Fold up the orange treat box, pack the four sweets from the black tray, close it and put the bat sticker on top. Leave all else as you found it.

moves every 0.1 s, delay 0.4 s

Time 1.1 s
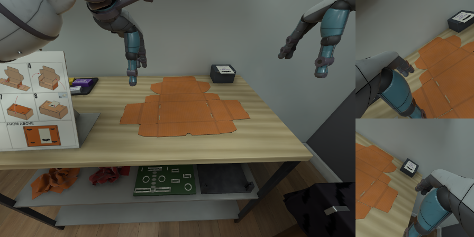C540 R586528351500600499499501600119t521486652i530630654m506630655e663534264 L469540363500600499501499400119t522514652i530370654m506370654e367525299

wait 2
R500501500
Re501498498 L500501500e499498498
Le499497498
Re501495496 Le499497498
Re501494495 Le499497498
hold
Re502492494 Le498494497
Re502490492 Le498492496
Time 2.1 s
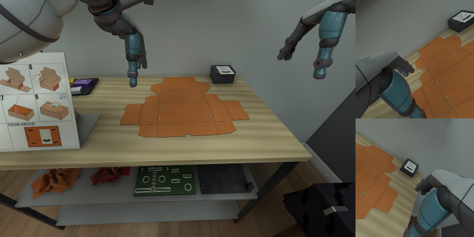C540 R586530351500600499499501600119t521486652i530630654m506630655e663535264 L469542363500600500501500400119t522514652i530370654m506370654e367525298

R500499500e502488492 Le498491496
Re502489492 L500501500e498492496
Re502489492 Le498492496
Re502487491 Le498490495
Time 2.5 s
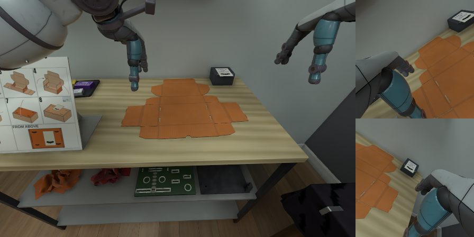C540 R586534352500600499499501600119t521486652i530630654m506630655e663536263 L469546364500600499501499400119t522514652i530370654m506370654e367527298

R500502500e502487491 Le498491496
Re503486491 Le498489495
Re502486491 Le498490495
Re502484491 L500500500e498488495
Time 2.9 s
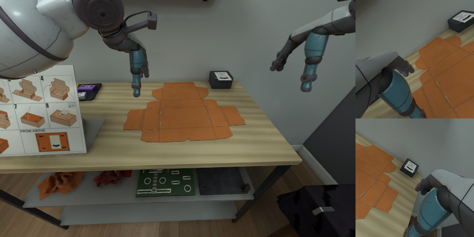C540 R586539354500600499499501600119t521486652i530630654m506630655e664537261 L469551366500600499501499400119t522514652i530370654m506370654e366529298

Re502483491 Le498488495
Re502483491 Le498488495
R500501500e502483491 Le498488495
Re502483492 L500501500e499487495
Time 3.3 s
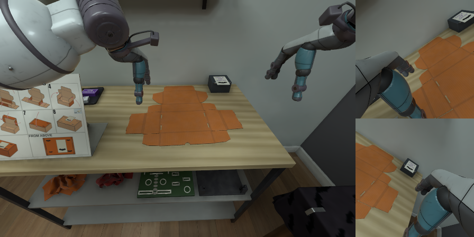C540 R586549356500600499499501600119t521486652i530630654m506630655e665540260 L469561368500600499501499400119t522514652i530370654m506370654e365534299

Re502484492 Le499488495
Re501483492 Le499487495
Re501481492 Le499486495
Re501481493 Le499486495
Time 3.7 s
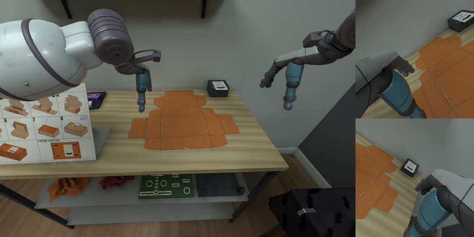C540 R586558358500600499499501600119t521486652i530630654m506630655e666541258 L469569370500600499501499400119t522514652i530370654m506370654e364537299

R500501500e501484494 Le500488495
Re500484494 Le500487495
Re500482494 L500500501e500485495
Re500483494 Le501486495
